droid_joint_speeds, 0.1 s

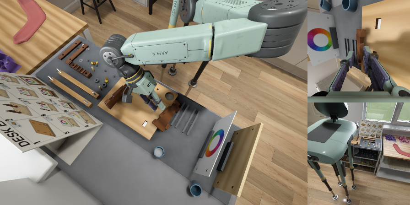R joints -53 117 96 122 85 107 -66, 622 94 876, -2 62 -78, 1 -78 -62, 24. Torso joints 593. Base. Camera 804 170 1375, -34 -18 -92, -57 82 5

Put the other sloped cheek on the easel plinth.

[0.30, 0.00, 0.25, -0.18, 0.11, 0.11, -0.05, 0.80, -0.001, 0.000, 0.000, 0.00]
